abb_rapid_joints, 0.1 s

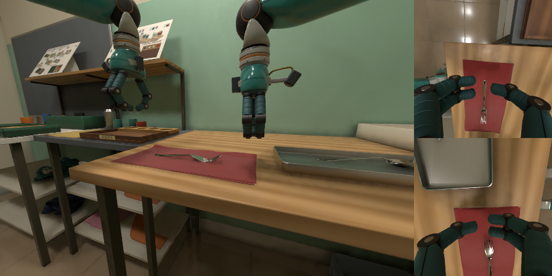R joints 133 37 -87 88 104 -86 -102, 500 29 66, 0 -5 -100, -100 0 0, 16, tips 0 -17 129, 12 16 130, -12 16 131. L joints 147 96 -107 109 -71 88 39, 477 345 124, 0 0 -100, 100 -1 0, 22, tips 0 20 129, 12 -19 131, -12 -19 131. Torso joints 324. Base. Camera 176 31 121, 93 31 -18, 32 -95 0
T_ROB_R: MoveAbsJ [133.1,36.6,-86.9,87.8,104.3,-86.2,-101.5], vmax, fine, tool0;
T_ROB_R: g_MoveTo 15.7;
T_ROB_R: Set_thumb [0.0,-17.1,129.2];
T_ROB_R: Set_index [11.5,15.6,130.2];
T_ROB_R: Set_middle [-11.5,15.8,130.9];
T_ROB_L: MoveAbsJ [146.9,96.3,-107.2,109.1,-71.2,87.8,38.7], vmax, fine, tool0;
T_ROB_L: g_MoveTo 22.2;
T_ROB_L: Set_thumb [0.0,20.3,129.4];
T_ROB_L: Set_index [11.5,-19.1,130.6];
T_ROB_L: Set_middle [-11.5,-19.1,130.6];
Set_torso [324.4];
Set_base [0.0,0.0,0.0];

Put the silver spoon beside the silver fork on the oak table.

T_ROB_R: MoveAbsJ [131.2,43.6,-86.7,91.8,102.5,-86.5,-104.6], vmax, fine, tool0;
T_ROB_R: g_MoveTo 15.2;
T_ROB_R: Set_index [11.5,15.2,130.0];
T_ROB_R: Set_middle [-11.5,15.5,130.8];
T_ROB_L: MoveAbsJ [146.9,96.4,-107.2,109.1,-71.2,87.7,38.6], vmax, fine, tool0;
T_ROB_L: g_MoveTo 22.4;
T_ROB_L: Set_thumb [0.0,20.8,129.2];
T_ROB_L: Set_index [11.5,-19.4,130.7];
T_ROB_L: Set_middle [-11.5,-19.3,130.7];
Set_base [0.1,0.2,0.0];
